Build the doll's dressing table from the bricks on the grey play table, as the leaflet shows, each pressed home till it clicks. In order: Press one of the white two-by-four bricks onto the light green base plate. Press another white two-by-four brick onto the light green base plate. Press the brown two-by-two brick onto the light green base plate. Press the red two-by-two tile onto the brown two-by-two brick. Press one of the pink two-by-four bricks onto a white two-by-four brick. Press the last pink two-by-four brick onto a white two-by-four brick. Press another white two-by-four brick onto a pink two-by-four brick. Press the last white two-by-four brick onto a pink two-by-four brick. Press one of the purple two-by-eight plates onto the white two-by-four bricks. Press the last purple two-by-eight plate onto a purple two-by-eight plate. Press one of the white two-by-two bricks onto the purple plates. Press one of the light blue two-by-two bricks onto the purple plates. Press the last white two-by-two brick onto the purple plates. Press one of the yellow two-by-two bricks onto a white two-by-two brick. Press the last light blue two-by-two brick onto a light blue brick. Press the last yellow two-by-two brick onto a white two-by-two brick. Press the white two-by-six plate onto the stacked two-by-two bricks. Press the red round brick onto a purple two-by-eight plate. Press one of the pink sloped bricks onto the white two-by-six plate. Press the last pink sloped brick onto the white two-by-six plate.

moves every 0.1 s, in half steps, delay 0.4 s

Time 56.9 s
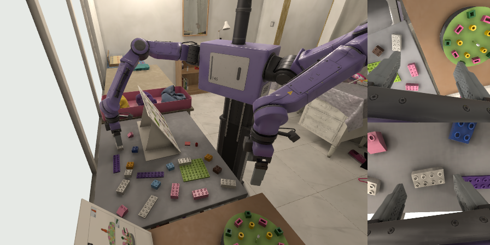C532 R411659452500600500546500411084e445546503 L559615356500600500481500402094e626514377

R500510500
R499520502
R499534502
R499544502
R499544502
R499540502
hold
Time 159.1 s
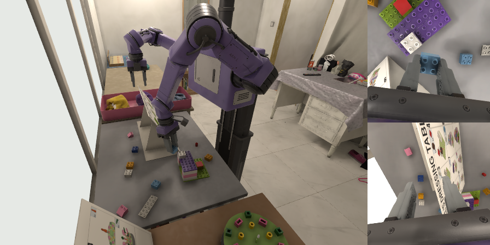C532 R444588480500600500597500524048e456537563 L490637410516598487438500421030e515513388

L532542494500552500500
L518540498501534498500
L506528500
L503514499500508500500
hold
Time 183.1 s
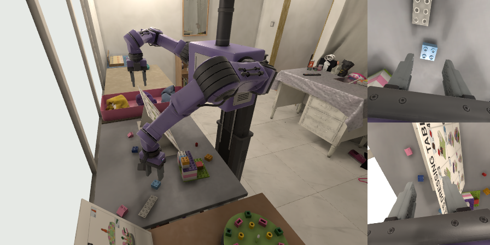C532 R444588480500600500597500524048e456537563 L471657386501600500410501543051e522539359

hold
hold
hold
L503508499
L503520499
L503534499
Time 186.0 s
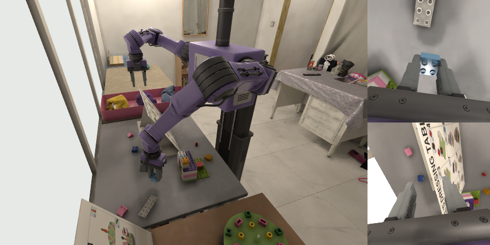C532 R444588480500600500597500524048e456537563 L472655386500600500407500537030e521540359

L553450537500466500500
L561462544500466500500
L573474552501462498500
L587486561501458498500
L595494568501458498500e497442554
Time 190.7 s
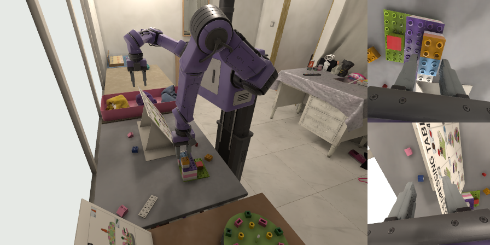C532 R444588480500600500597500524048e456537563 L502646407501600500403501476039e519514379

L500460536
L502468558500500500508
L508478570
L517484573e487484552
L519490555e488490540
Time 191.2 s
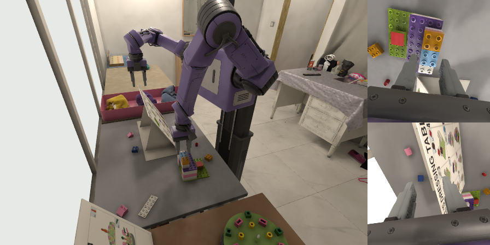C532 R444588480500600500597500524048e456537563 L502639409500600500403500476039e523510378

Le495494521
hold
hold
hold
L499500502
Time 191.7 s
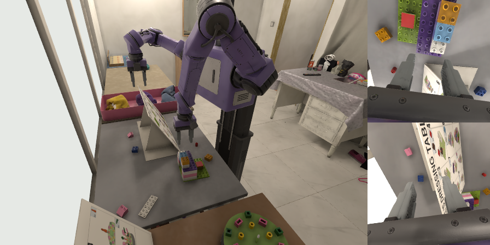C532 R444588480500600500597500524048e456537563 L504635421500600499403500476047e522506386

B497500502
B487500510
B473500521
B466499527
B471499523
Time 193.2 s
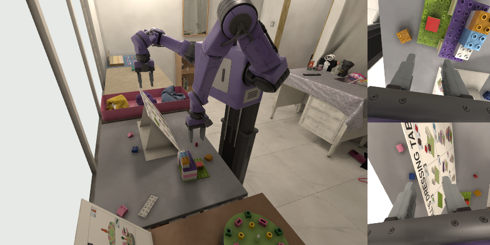C532 R454588479500600500595500530048e461537562 L518635424501600500405501470047e538506391

hold
hold
hold
L500502500500502500504
L497514503500512500500
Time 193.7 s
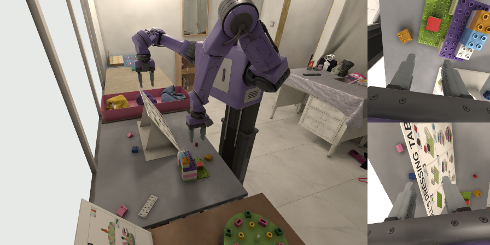C532 R454588479500600500595500530048e461537562 L518635425501600500405501470047e538506391

L500528506500526500500
L511544511500548500500
L523558514500568500500e452542521
L533568516500586500500e447552524
L541572515500594500500e446560521
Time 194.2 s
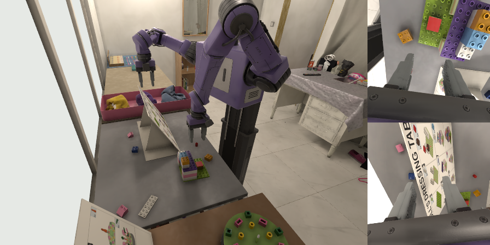C532 R454588479500600500595500530048e461537562 L518636425500600500404500472051e538506392

L548574515500596500500e447568513
L557572515500592500500
L563564511502576501500
L565550505502560501500
L549532503502536501500
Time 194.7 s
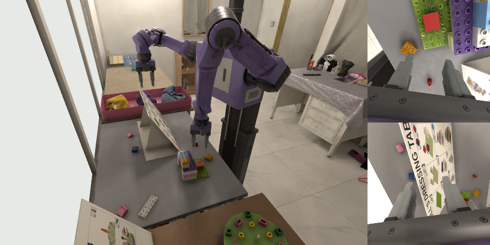C532 R454588479500600500595500530048e461537562 L523648428500600500402501522051e529514396

hold
L511506500
hold
hold
hold
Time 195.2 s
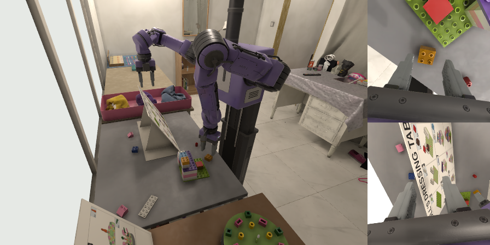C532 R454588479500600500595500530048e461537562 L534659429500600500422500562051e522528394

L501508498
L501520498
L499534497
L499544497
L499544497
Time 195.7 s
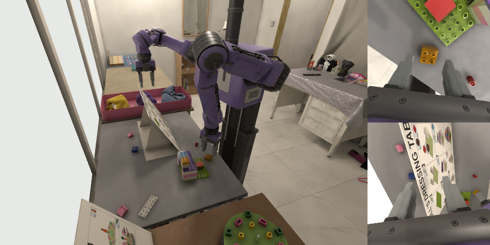C532 R454588479500600500595500530048e461537562 L535659429500600500422500563051e521530393

L501536498
L500524500
hold
hold
hold
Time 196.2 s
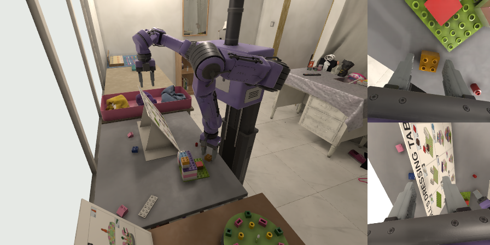C532 R454588479500600500595500530048e461537562 L535666429500600500422500563051e519536392

hold
L500500500500500500460
L502500501500500500460
L502500501500500500460
L500500500500500500490
L491486501500500500490
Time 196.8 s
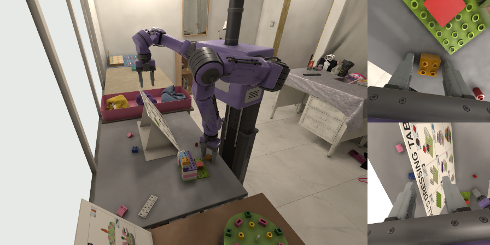C532 R454588479500600500595500530048e461537562 L535669429500600500422500563051e519540392

L474464505500498500490
L458432508500490500500
L448404511500474500500
L443388507500460500500e550364542
L441386502500452500500e562374528
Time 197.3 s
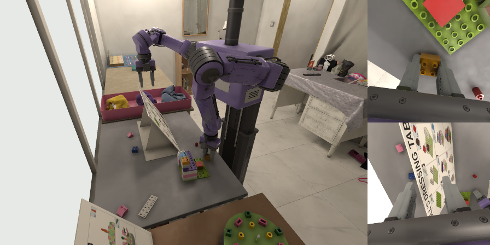C532 R454588479500600500595500530048e461537562 L534668429500600500422500563030e519540392

L442398493500450500500e567400500
L449410483503448499500e567426474
L455428473503448499500e560452454
L458442465503448499500e552468448
L452460459500446500500e538486451
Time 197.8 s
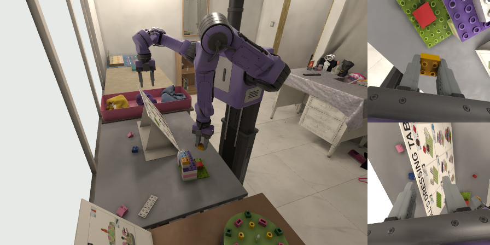C532 R454588479500600500595500530048e461537562 L524649430500600499411500546030e525518399

L442474452498442499500
L427486451498442499500
L417496449500442500500
L425508456500452500500
L448520470499466502500
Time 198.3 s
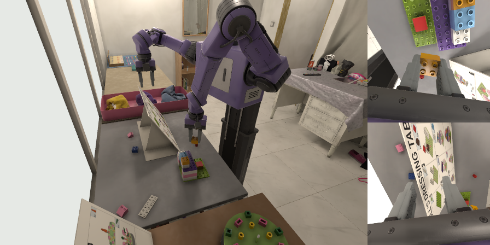C532 R454588479500600500595500530048e461537562 L515636424500600500401500512030e537507392

L475524483
L490518494
L498510499500498500500
hold
hold
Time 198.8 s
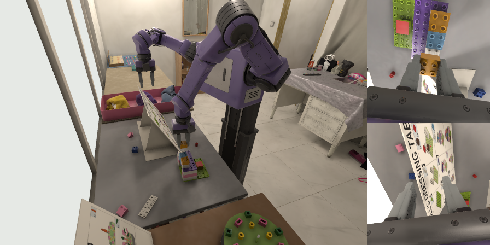C532 R454588479500600500595500530048e461537563 L501637415501600500402501478030e537511386

hold
L497506501
L495512502499498502500
L495524502
L497532501
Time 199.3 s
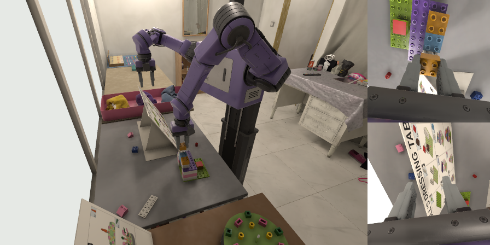C532 R454588479500600500595500530048e461537562 L500639415501600500403501476030e535512387

L501532498500500500500
L502524496
L502518496
L501514498
L502514501
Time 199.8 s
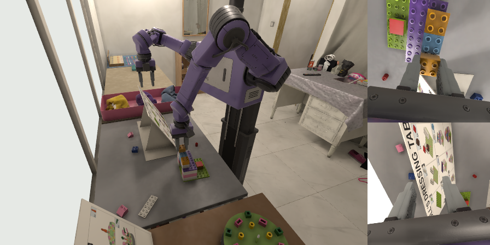C532 R454588479500600500595500530048e461537562 L500642415500600500403500475030e532514389

L500514500
L500516500
L500518500
L500516500
L500514500
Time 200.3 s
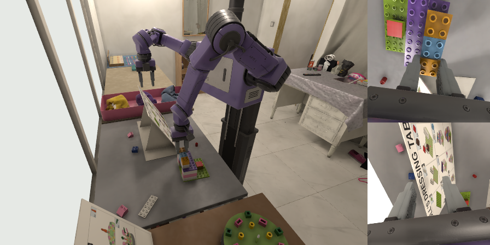C532 R454588479500600500595500530048e461537562 L500645415500600500403500476030e530516390

L500510500
L500504500
hold
hold
hold
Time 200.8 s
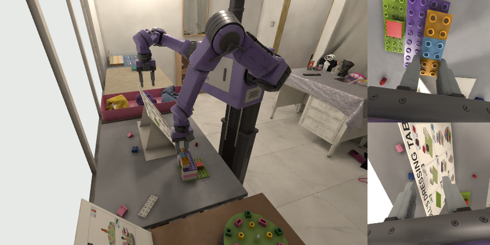C532 R455588479500600500595500530048e461537562 L500646415500600500403500476030e530517390

L500500500
hold
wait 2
L500500500500500500510
L500500500500500500509
L500498500
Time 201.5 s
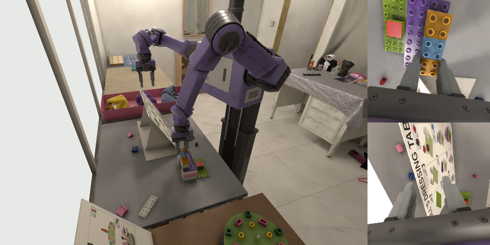C532 R454588479500600500595500530048e461537562 L500646415500600500403500476030e530517390

L500482500
L500458500
L498440495500492500500
L494434489500482500512
L484448472500464500500
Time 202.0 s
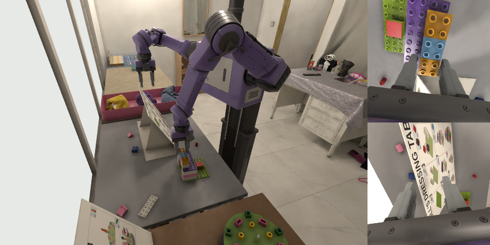C532 R454588479500600500595500530048e461537562 L500646415500600500403500476039e530517390

L472470454500448500500
L462494435500428500500
L454510423500412500500
L454522418500402500500
L453526420500398500500e480530492
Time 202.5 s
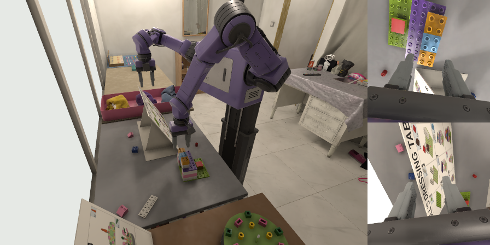C532 R454588479500600500595500530048e461537562 L499636413500600500405500468051e536511388

L454528423500396500500
L455528425500396500500
L457530426500396500500
L456530428499396502500
L456528428499396502500
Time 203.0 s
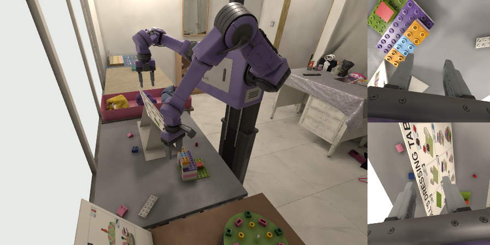C532 R454588479500600500595500530048e461537562 L491638399500600500438500422051e535513385

L456528428499396502500
L455530425500396500500
L455532425500396500500
L452534422500396500500
L453536420497398501500
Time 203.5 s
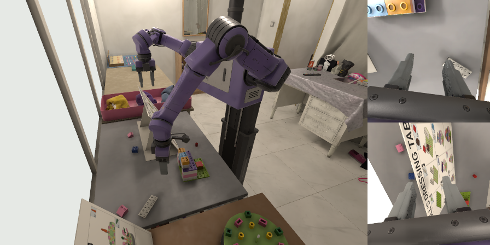C532 R454588479500600500595500530048e461537562 L482644385500600500505500400051e530520385

L453540424497406501500
L460542434497420501500
L472546452499444502500
L484548472499466502500
L494540489
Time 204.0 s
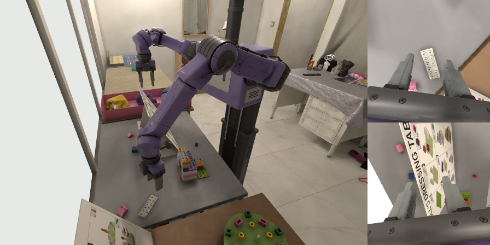C532 R454588479500600500595500530048e461537562 L473650369501600501569500428051e525531385

hold
hold
hold
hold
L500510500
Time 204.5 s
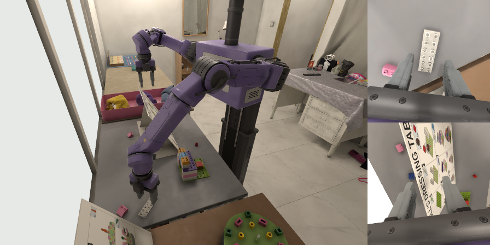C532 R454588479500600500595500530048e461537563 L467659360500600500592500460051e522544384

L498522499
L498538499
L500548500
L500548500
L500542500
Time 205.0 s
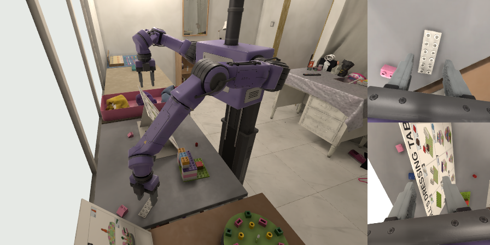C532 R454588479500600500595500530048e461537562 L467661360500600500592500460051e521545384

hold
L500514500
hold
hold
hold
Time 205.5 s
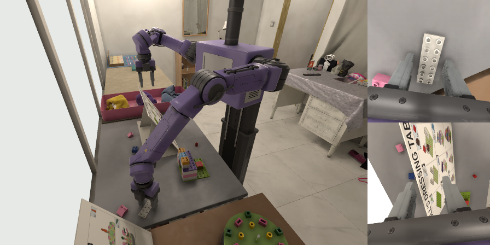C532 R454588479500600500595500530048e461537562 L467669360500600500592500460051e521553384

L500500500500500500460
L500500500500500500460
L500500500500500500463
hold
L502496501
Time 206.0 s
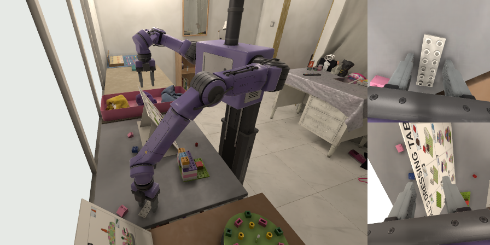C532 R454588479500600500595500530048e461537562 L467670360500600500592500460051e521555384

L500478500
L500456500500502500500
L503434503500512500500e509436493
L510424513500526500500
L523424529500550500500
L534430544501570498500
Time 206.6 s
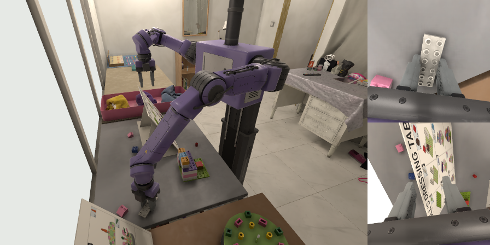C532 R454588479500600500595500530048e461537562 L467669360500600500592500460031e521554384

L544442557501588498500
L548450563501596498500
L549458566501600498500
L549462566501602498500
L549466566501602498500
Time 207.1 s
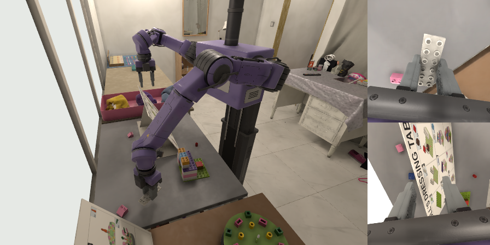C532 R454588479500600500595500530048e461537562 L470655365500600499578500437031e523539383

L548468563501602498500
L548470563501602498500e532456491
L546470562500602500500e533462488
L548470563500602500500e532464490
L548470563500602500500
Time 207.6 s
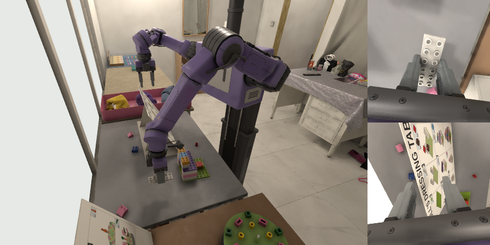C532 R454588479500600500595500530048e461537562 L480647377500600500520500402031e529525383

L549468566501602498500
L550468568501602498500
L553468572501602498500
L553472572501598498500
L550478568500586500500
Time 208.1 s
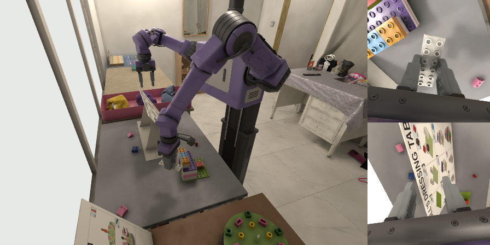C532 R454588479500600500595500530048e461537562 L489641390500600500452499412031e535517382

L545490560500570500500
L531510541500548500500
L519528523e481516503
L507528509e481518499
L502520501e488514497
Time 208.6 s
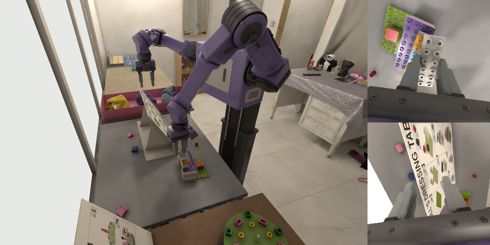C532 R454588479500600500595500530048e461537562 L499635403500600500408500461031e540510382

Le496506500
hold
hold
hold
L500506500
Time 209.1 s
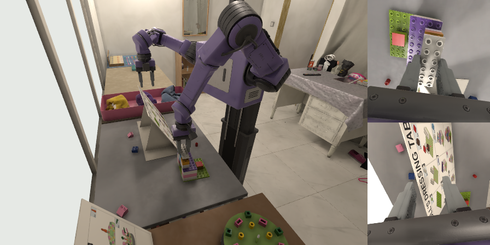C532 R454588479500600500595500530048e461537562 L502639407500600500403500476031e538512383

L497512501
L497516501
L499514502
L500512500
L500510500
